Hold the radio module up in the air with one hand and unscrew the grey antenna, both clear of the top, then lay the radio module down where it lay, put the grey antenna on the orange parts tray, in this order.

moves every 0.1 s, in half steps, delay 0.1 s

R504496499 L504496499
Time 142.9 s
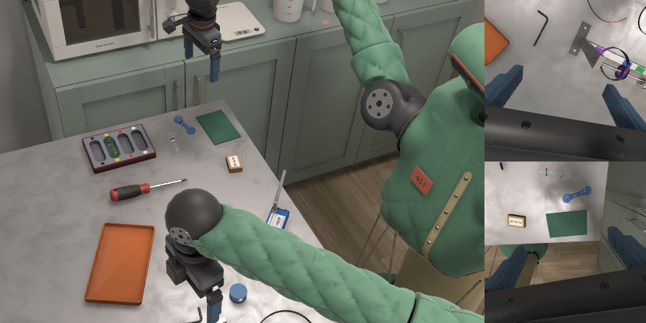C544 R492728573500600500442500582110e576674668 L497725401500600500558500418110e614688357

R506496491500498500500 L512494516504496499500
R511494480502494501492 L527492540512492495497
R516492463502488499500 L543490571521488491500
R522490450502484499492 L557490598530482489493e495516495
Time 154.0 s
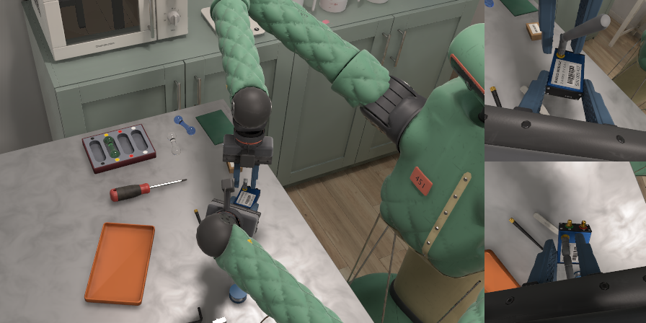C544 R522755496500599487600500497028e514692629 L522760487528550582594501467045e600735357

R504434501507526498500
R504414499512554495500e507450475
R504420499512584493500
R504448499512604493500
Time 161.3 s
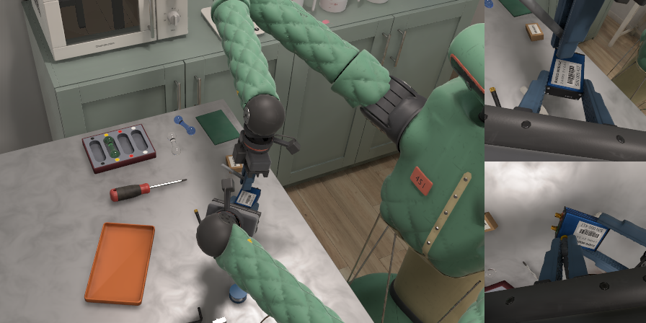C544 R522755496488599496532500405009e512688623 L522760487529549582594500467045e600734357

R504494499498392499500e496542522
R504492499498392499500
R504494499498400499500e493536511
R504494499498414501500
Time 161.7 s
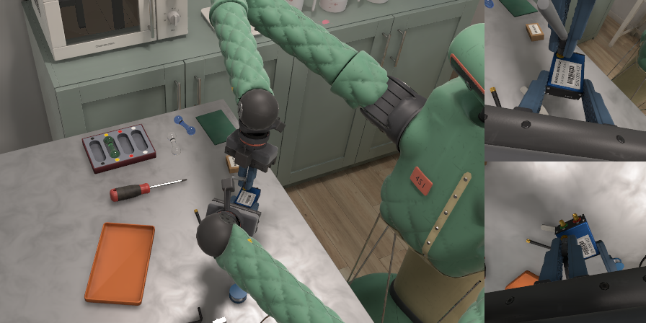C544 R522755496494599488589500454009e512696628 L522760487529550582594501467045e600734357

R504494499498446501500
R504494499500474500500
hold
hold
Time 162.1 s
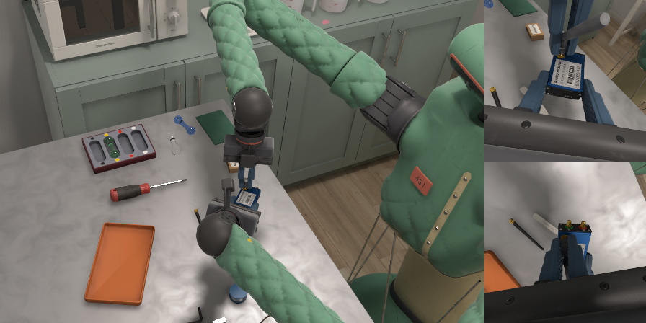C544 R522755496500599487600500496009e511699629 L522760487529550582594501467045e600734357

R502498501500500500500
hold
hold
hold
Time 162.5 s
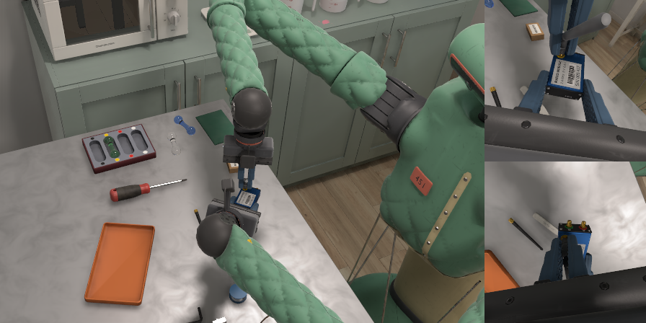C544 R522755496500599487600500497009e511699629 L522760487529549582594501467045e600734357

hold
R504496499500500500519
hold
hold
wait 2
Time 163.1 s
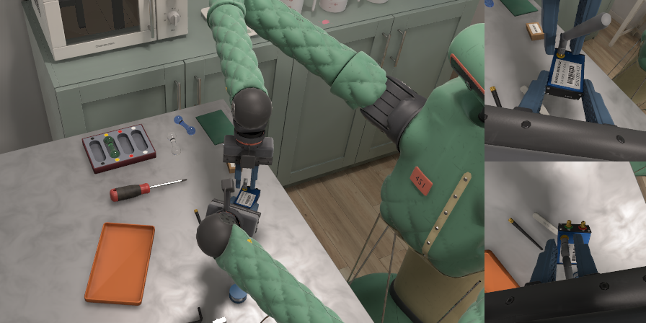C544 R522755496500599487600500497024e511699629 L522760487528550582594501467045e600734357

hold
R502478499502508501500
R504442501505522497500
R504416499509546496500
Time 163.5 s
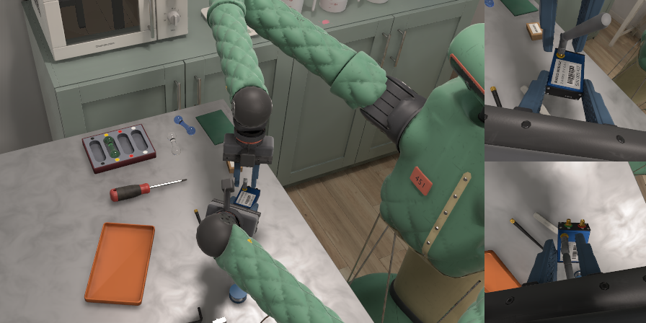C544 R522754496500599487600500495028e511698628 L522760487528550582594501467045e600734356

R504414499512576493500e505446472
R504434499512602493500e504450470
R502466501510614492500e504460476
R502490501508616494500e507462481
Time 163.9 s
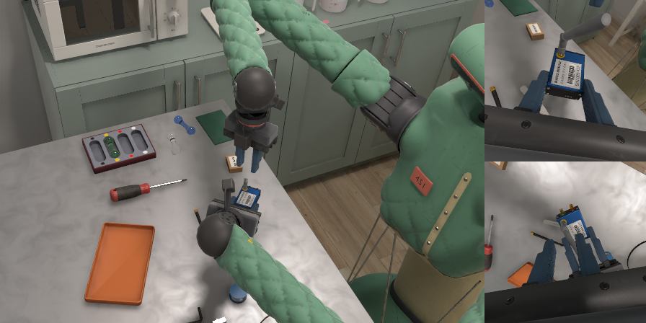C544 R522738496500600495580497440028e513688625 L522760487528550582594501467045e600734356

R502498501507616498500e507466483
R504496499504616499500
R504496499502616499500
R504496499500616500500e510474492
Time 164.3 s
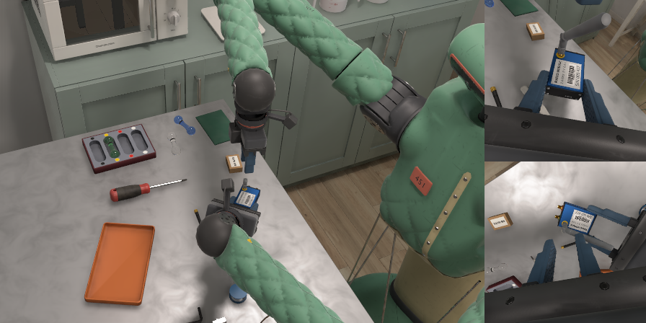C544 R522738496500600499510499400028e516680623 L522760487528550582594501467045e600734357

R502496501500620500500
R502498499500620500500
R502498499501622498500e515466490
R504496499501622498500
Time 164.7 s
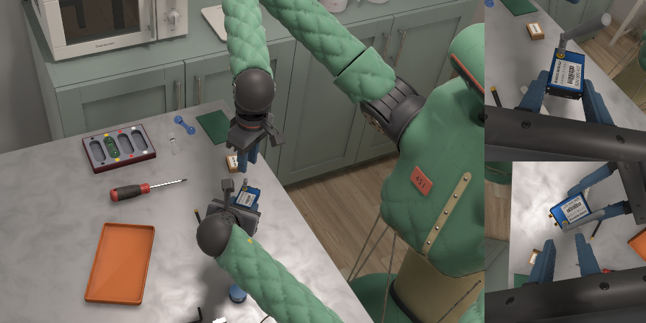C544 R522738496500600499439499421028e520673622 L522760487528550582594501467045e600734357

R504496501500622500500
R504496501500624500500e522460487
R504496499500624500500
R502496499501622498500
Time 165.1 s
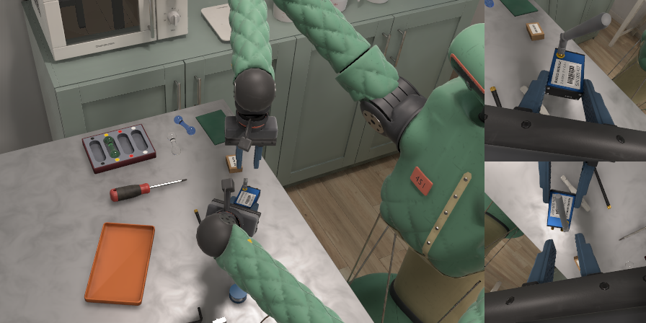C544 R522738496500600499400500505028e526665622 L522760487528550582594501467045e600734357

R502496499501624498500
R502496499500622500500e533448478
R504496499500622500500
R504498501500622500500
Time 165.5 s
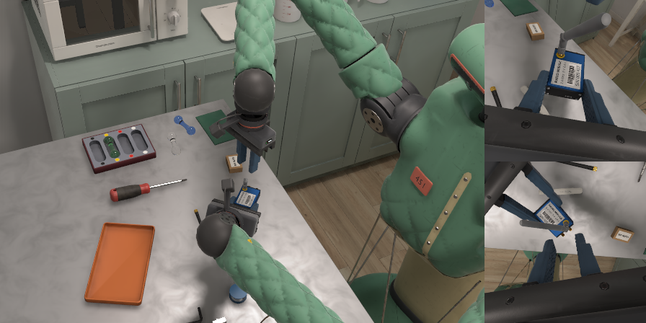C544 R522738496500600499441501581028e534654619 L522760487528550582594501467045e600734357

R504496501500622500500
R502496501500624500500
R502496499499622498500
R502496499497620497500
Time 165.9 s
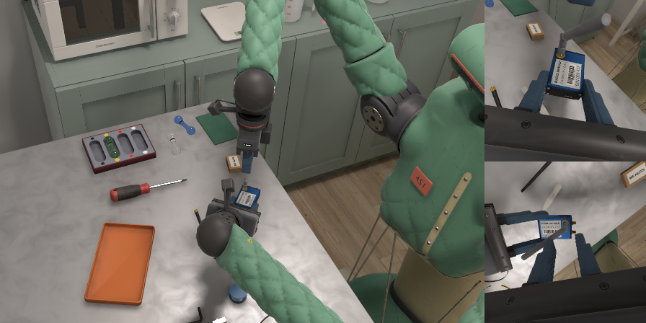C544 R522738496500600499523501597028e546639614 L522760487528550582594501467045e600734357

R502496499494620498500
R504500501494620498500e554446452
R504524501491612495500e517476467
R502550501489606493500e483500479
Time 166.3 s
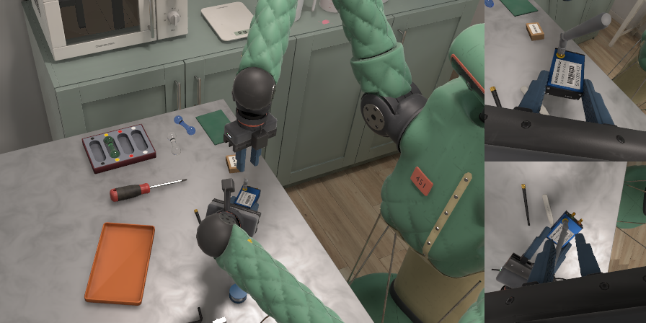C544 R522739496500600495588502547028e560626606 L522760487528550582594501467045e599734357

R502572501487582493500e451524491
R502572499489554495490e434538501
R504554499492526498500e437538504
R504528499496508501500e454530502
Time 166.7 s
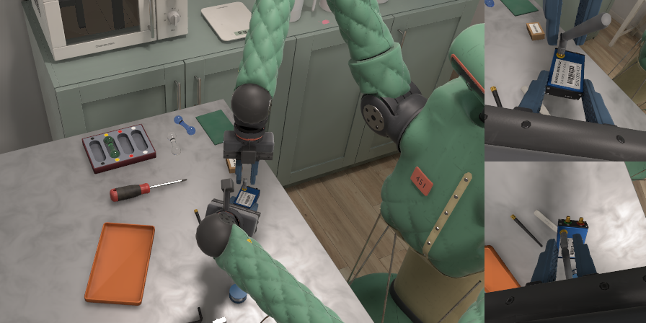C544 R522753496500599487600499497018e555629605 L522760487528550582594501467045e599734357

R506510500e470518496
Re479510492
R502496499
hold
